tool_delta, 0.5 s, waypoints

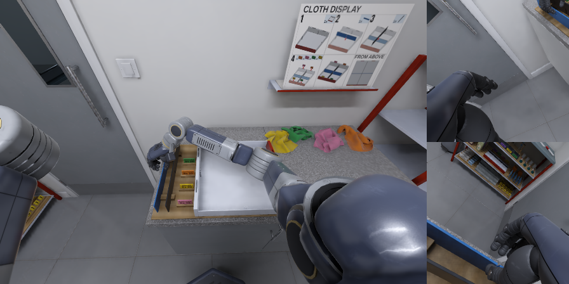R -223 553 406, 0 100 0, -100 0 -3, 21, tips 15 29 124, 21 65 125, 4 65 125, -12 65 122, -28 67 109. L -486 383 37, 1 100 0, 11 0 -99, 96, tips 15 12 123, 21 -106 124, 4 -106 125, -13 -107 122, -28 -104 102. Base. Head -26 44. Camera 646, 0 70 71, 100 0 0

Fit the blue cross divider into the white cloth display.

R501499530500500500498t500501500i500499500m500499500r500499500l500499500 L500500500 B500500500
